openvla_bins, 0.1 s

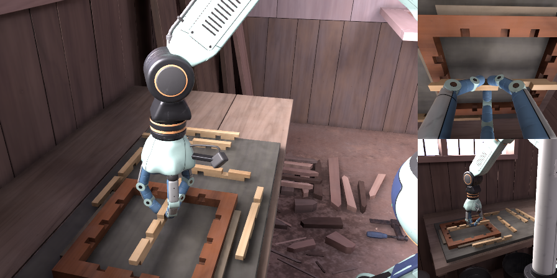R -74 126 713, -4 90 43, -69 28 -67, 13, tips 0 -14 146, 9 3 146, -18 10 147. Base. Camera 505, 0 -89 -45

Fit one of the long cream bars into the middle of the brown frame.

128 128 128 129 128 129 1 128 128 128 128 128 128 128 128 128 128 128 128
